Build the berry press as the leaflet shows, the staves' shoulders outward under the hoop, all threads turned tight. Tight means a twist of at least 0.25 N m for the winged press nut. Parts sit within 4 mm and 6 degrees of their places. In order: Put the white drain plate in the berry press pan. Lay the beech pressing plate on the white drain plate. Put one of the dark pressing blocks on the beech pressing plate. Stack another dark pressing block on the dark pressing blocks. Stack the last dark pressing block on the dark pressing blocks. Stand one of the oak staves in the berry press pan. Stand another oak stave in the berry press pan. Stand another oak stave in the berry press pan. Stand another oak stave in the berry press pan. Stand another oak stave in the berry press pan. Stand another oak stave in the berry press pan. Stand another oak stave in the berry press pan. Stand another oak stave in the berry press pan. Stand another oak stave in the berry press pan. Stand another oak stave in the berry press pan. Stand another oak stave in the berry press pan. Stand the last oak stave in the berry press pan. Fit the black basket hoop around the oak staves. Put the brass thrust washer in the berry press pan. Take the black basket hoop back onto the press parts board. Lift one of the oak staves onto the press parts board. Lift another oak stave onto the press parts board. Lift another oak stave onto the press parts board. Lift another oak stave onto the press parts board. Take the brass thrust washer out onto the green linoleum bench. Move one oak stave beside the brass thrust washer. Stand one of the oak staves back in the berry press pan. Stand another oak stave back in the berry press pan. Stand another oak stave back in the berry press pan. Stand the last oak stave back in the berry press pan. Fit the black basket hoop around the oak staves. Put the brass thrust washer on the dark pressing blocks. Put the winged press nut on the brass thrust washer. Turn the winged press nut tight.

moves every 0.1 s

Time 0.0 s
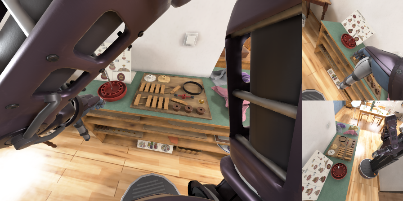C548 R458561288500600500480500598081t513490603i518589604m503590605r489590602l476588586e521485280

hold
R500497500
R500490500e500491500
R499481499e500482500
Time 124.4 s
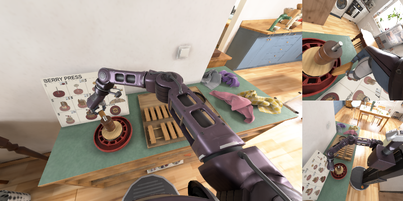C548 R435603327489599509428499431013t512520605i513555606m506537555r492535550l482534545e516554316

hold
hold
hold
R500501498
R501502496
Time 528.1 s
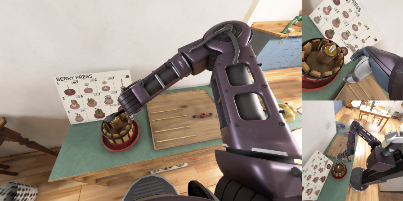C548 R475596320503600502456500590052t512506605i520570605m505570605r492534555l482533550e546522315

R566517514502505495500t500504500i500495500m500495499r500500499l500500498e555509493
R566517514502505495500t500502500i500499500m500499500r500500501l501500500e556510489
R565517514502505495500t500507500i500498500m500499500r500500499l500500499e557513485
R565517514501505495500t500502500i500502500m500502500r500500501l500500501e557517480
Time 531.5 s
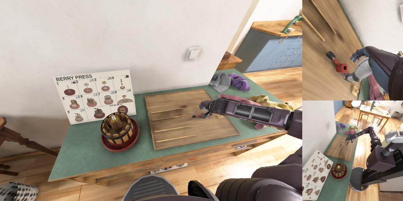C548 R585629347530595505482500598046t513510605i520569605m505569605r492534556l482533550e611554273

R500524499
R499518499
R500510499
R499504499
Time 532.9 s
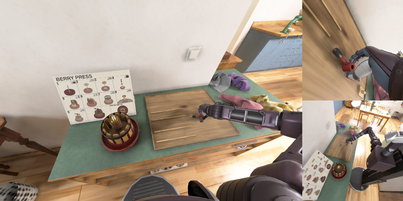C548 R585635346531595506482500598029t513518605i520559605m505560605r492534556l482533550e610555276

Rt500505500i500495500m500496500
Rt500505500i500495500m500496500
Rt500500499i500497500m500496501
Ri500500499m500496501
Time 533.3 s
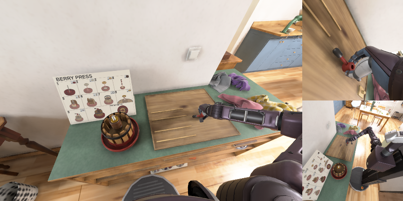C548 R585635346531595506482500598024t513519605i520555606m505556606r492534556l482533550e610555276

Rt500507498i500497499m500499499
Rt501516496i499493498m500496497r500500498l500500498
Rt501518496i499492498m500495497l501500498
R499497500r500500497
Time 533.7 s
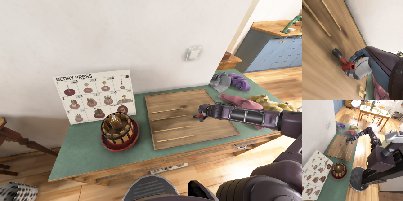C548 R585635346531595506482500598020t512522604i520555605m506556605r492534554l482533549e610555276

R499491500i499492498m499493497l501500498
R499481500r500500498
R499471500r499500498l500500498
R499467499t502516495i499491497r499500498l500500498
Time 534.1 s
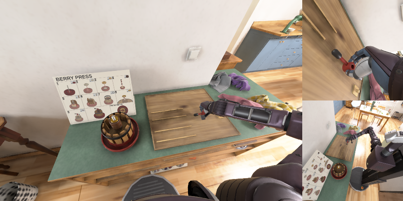C548 R585629346531595506482500598020t512522604i520555605m505556605r492534552l483533547e611554273

R499472499t502518495i498490497m500492497r500500498
R499481500t502520494i498489497m500491497r500500498l500500498
Rr500501498
R499497500m500491496r500501498l500501498
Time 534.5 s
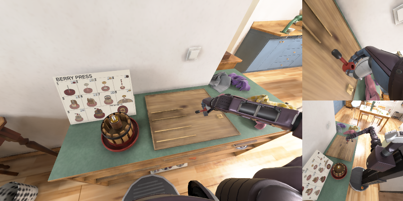C548 R585622346531595506482500598020t513523604i520555605m505556605r492534549l482533544e612553270

hold
hold
R492497498500498500500
R484495496500495500500r500501499l500501499
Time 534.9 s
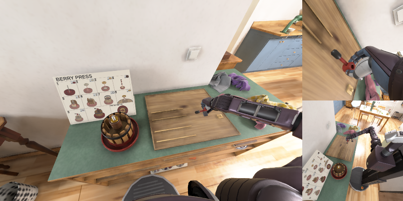C548 R584621346530595506480500598020t513523604i520554605m505555605r492535548l482534543e612553270

R470491492500491500500
R459487489500488500500
R446483486500485501500
R439481485499483501500
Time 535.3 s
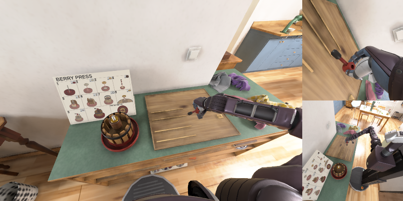C548 R567616342529595511464499593020t513523604i520554605m505555605r492535547l482535542e612553272

R435481484499482501500
R434480484499481501500
R433480483500480501500
R433480483500480501500
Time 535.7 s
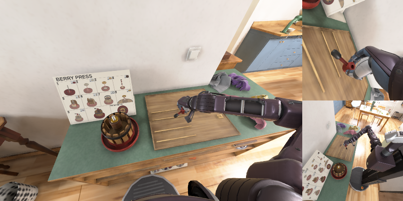C548 R542609336524595518442500581020t513523604i520554605m505555605r492535547l482535542e607551282

R434480483499481501500
R434480484499481501500e467479541
R434480484499481501500e462475541
R434480484500481500500e457476540
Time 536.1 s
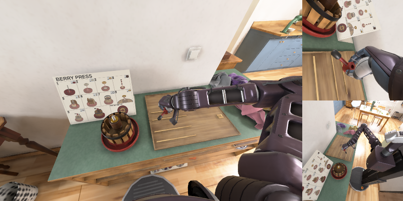C548 R517601329518596522423500564020t513523604i520554605m505555605r492535547l482535542e595544297

R434480483499481501500e454482536
R434480483499481501500e452481532
R434479483499481501500
R434479483499481501500
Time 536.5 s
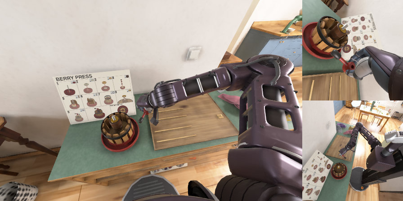C548 R492594323512596525410500543020t513523604i520554605m505555605r492535547l482535542e575537310

R434479483499481501500
R435480484499481501500e446482514
R440483485500482501500
R446487486500484501500
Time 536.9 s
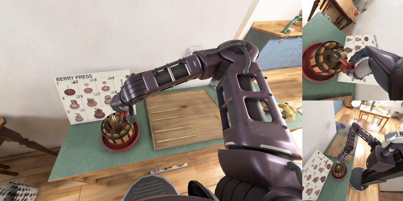C548 R468587317505596526402500519020t513523604i520554605m505555605r492535547l482535542e555531316

R458493489500487501500
R470497492500491501500
R483501496500495501500
R493503498500498500500
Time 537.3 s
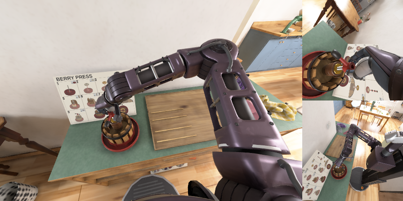C548 R457586314502597526400500508020t513523604i520554605m505555605r492535547l482535542e544530318

hold
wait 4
R499500498
R500500498
hold
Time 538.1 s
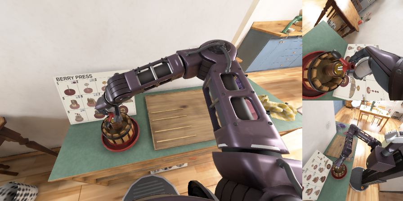C548 R457587314502597526400500508020t513523604i520554605m505555605r492535547l482535542e543531318

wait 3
R499500499
R499501499499500501500
R499503499
R500504499
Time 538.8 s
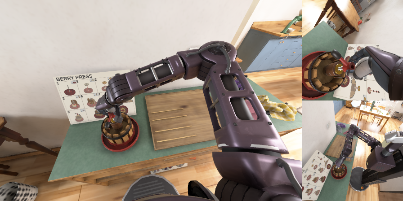C548 R457588314501597525400499508020t513523604i520554605m505555605r492535547l482535542e544532318

R500505499
R499505498
R499505498
R499504498
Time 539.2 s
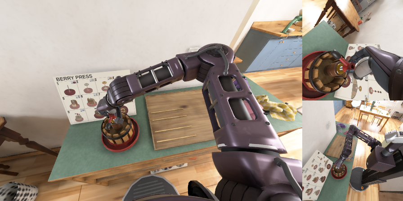C548 R457590314501597525400499508020t513523604i520554605m505555605r492535547l482535542e544534318

R500504499
R499505499
R499505499
R499504499
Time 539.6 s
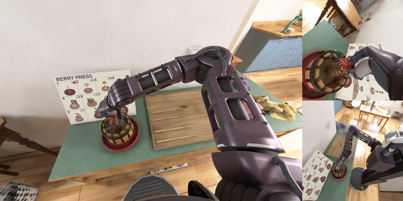C548 R457592314501597525400499508020t512523604i520554605m505555605r492535547l482535542e543535319

hold
R500501498t503520493i498489496r499501500
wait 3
Rt502510497i500494498m500495498
Rt500499500i500499500m500499500
Rt500498500i500502500m500502500
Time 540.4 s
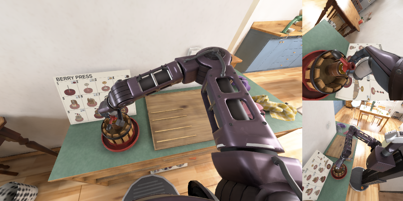C548 R457593314501597525400499508022t512521604i520555605m505556605r491536547l482535542e543536319

Rt500496500i499504500m500504500
Rt500490500i500511500m500511500r500500501l500500501
R499500499t501491500i500511500m500511500r500498505l500498504
Rt501494500i501507500m500506500r500499503l500499503
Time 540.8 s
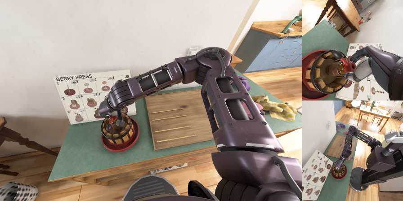C548 R457593314501597525400499508041t512513604i519566605m505567605r491535550l481534545e543536319

Rm500501500r501498504l501499505
Rr501498503
Rl501499503
R500499500498499503500t500489500i500512500m500511500r500500502
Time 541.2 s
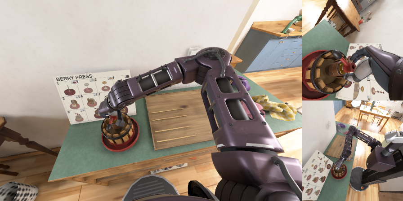C548 R457593314501597525400499508044t513511604i520567605m505567605r492533553l482533549e543536319

R500498501494498509500t500481500i500520500m500523501l500500501
R501497502491498513500t500482499m500520500l500500501
R502497502489498516500t500488499r500500501e528517499
R501497502489498516500i500504499
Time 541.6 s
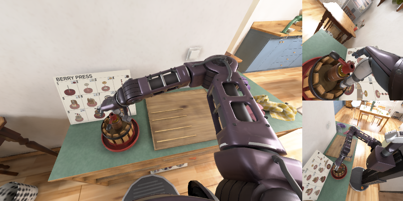C548 R457592315483598512402483506081t513491604i520587605m505589605r492533555l482533550e551541319

R501498502489499516500
R494498492491499513500t500499500
R483499475
R468500468
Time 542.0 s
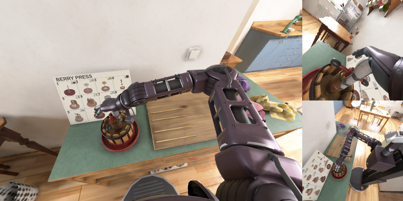C548 R454592311470595502405470508081t513489603i520589604m505589605r492533555l482533550e555548319

R455501477
R451501498
R456500520
R472501537t501503501
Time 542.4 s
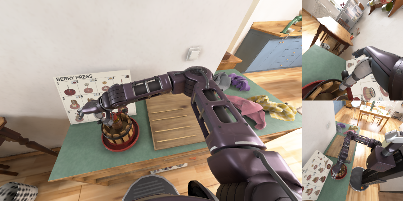C548 R437592311470596502405470507081t513487602i520589604m505589605r492533555l482533550e539551321

R492500547
R514500545t499503501e513488500
R534499536501501501500t498503501e532490499
R545500515e544493497
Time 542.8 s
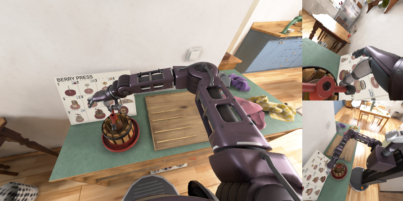C548 R441593325470595502405470508081t515492604i520589604m505589605r492533555l482533550e542547320

R548501491t497499499e547500495
R538499470e541501494
R522500455t498496498e525509496
R499501451t500495499
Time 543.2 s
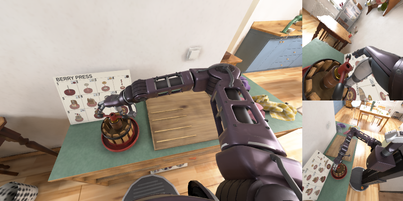C548 R456592315469595503405469508081t510492603i520589604m505589605r492533555l482533550e556547319

R477500456
R460501470t503497500
R451501490t504499500
R454501513t504501501
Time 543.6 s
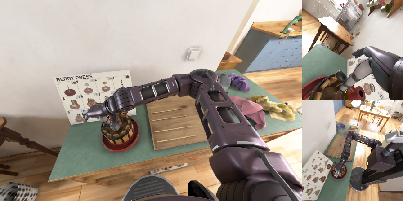C548 R444593306470595503405470508081t511486602i520589604m505589605r492533555l482533550e544553320

R464500533t503503501
R485500544
R507500547500500501500t500504501
R528500538t498503501e527487499
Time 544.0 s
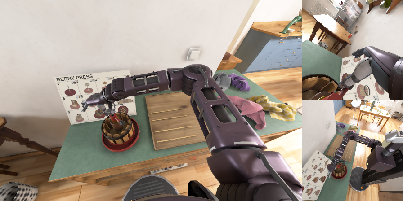C548 R438593322470595502405470508081t516489603i520589604m505589605r492533555l482533550e538549320

R543499523e539491498
R547499500t496501500
R543499478
R528502460t498498499
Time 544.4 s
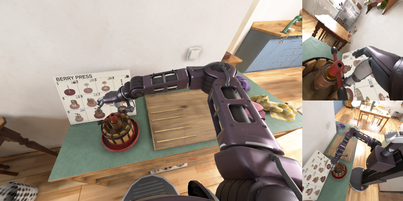C548 R454593321469595503405469508081t512493604i520589604m505589605r492533555l482533550e553546319

R507501450t499496499
R484501453t500496499
R464500464t502497499
R453500484t503498499
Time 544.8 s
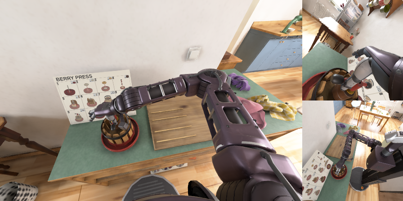C548 R447593306469595502405469508081t510488602i520589604m505589605r492533555l482533550e550552320

R451500506
R461501526t503502500
R478501542t501504501
R500500547t501506502
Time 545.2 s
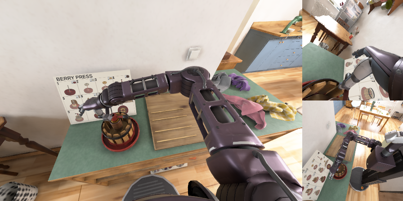C548 R435594317470595502405470508081t515489602i520589604m505589605r492533555l482533550e537551321

R521499543t499506502
R538499528t498506502e534490499
R548500508t497503501e546491496
R545500485t497500500e546495494
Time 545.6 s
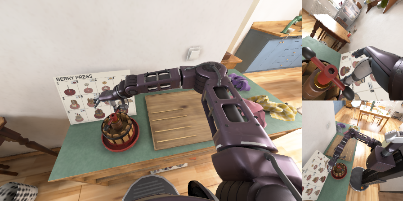C548 R449593326469595502405469508079t514497605i520589604m505589605r492533555l482533550e548546320

R535501464t497497499e538505494
R520499462
R508500476
Rt501497499
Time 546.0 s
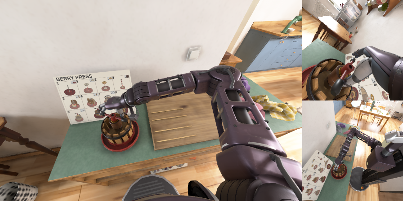C548 R457593315469595503405469508081t511495604i520589604m505589605r492533555l482533550e558549318

Rt502496499
Rt502495499
Rt502495499
R496499491
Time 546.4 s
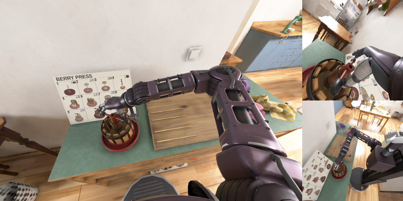C548 R457594315469595502405469508081t512492603i520589604m505589605r492533555l482533550e558549318

R488500476t502498499
R477500468t503500499
R465500471t504502500
R458500486t504503501
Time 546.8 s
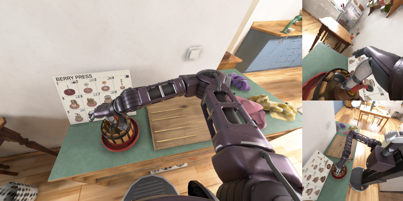C548 R447594306469595502405469508081t513491602i520589604m505589605r492533555l482533550e550553320

R456500503
R462500519
R472500533
R488500540
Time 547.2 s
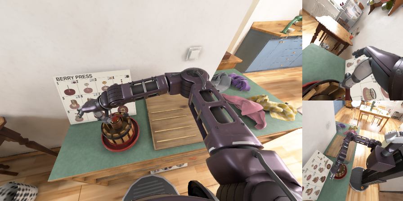C548 R435594314470595502405470508081t516491603i520589604m505589605r492533555l482533550e537552320

R505499543
R522499538t498503500
R535499528e533489499
R543500512t496500500e541490497
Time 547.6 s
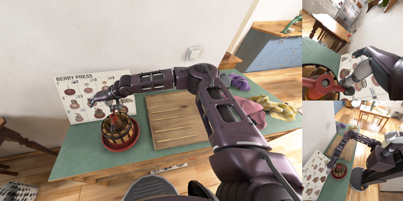C548 R444594327469595502405469508081t516495603i520589604m505589605r492533555l482533550e543548320

R546500495t496499500
R540501477t496499500
R530501461t496499499
R513501450
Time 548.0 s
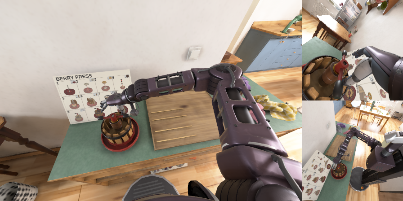C548 R458594318469595503405469508080t512497604i520589604m505589605r492533555l482533550e558547318

R493500448
R476500454t500497500
R467500467t502497500
R467500482t503499500
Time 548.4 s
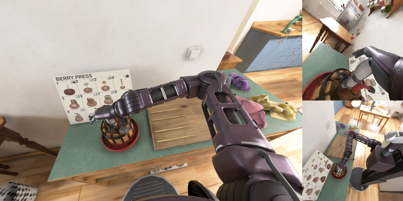C548 R451594304469595502405469508081t510494603i520589604m505589605r492533555l482533550e551554320

R471500493t503499501
R476500498t503500500
R480500502t503501501
R482500504t502505501
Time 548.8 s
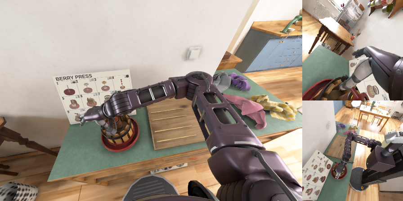C548 R441594303470595502405470508081t513487602i520589604m505589605r492533555l482533550e541555320

R484499505t502507502
R487500505
R489500505t500507502
R491500504t498507502
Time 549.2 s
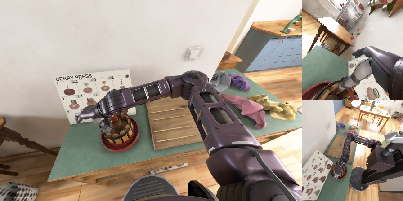C548 R437594305470595502405470508081t516486602i520589604m505589605r492533555l482533550e537555320

R493499503t497508502
Rt496509502
R496500501t495510502
Rt494509502
Rt493508501
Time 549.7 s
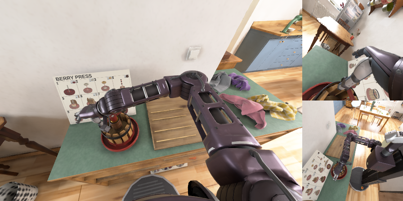C548 R436594305470595502405470508081t516486602i520589604m505589605r492533555l482533550e536555320

Rt493508501
Rt493508501
R497499501t493508501
R499497500t492509501
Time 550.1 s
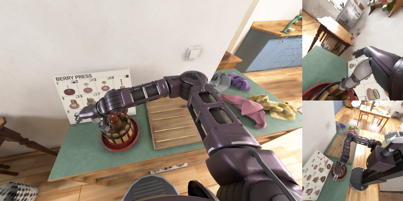C548 R436594305470595502405470508081t514487602i520589604m505589605r492533555l482533550e536555321

R502493498
R504486497
R509479498t493507501
R517476501501501499500
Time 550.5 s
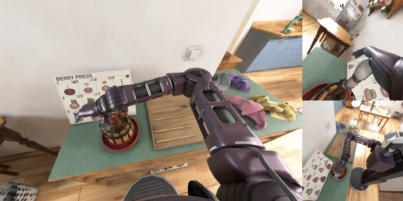C548 R439588304469595502405469508081t508494603i520589604m505589605r492533555l482533550e539552320

R529477506500502498500t500500501e530476499
R542482511500503497500t505496501e543477496
R554488516499504497500t505496500e555481491
R563494519499506496500t504497500e563487485
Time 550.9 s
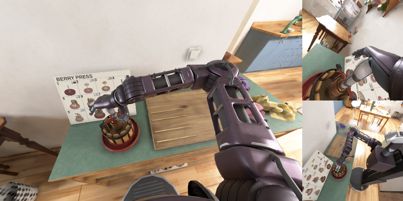C548 R457583309472596504405472513081t512491603i520589604m505589605r492533555l482533550e554545319

R568495521499506496500t502498500e567488478
R570498521499506496500
R570498521499506496500
R570498522499506495500
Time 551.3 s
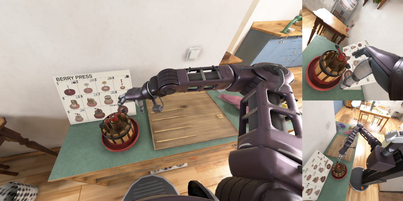C548 R483582318477597505405477521081t513490603i520589604m505589605r492533555l482533550e579542309

R568498521499506495500
R562498519499506495500
R551498516499505496500
R537499512
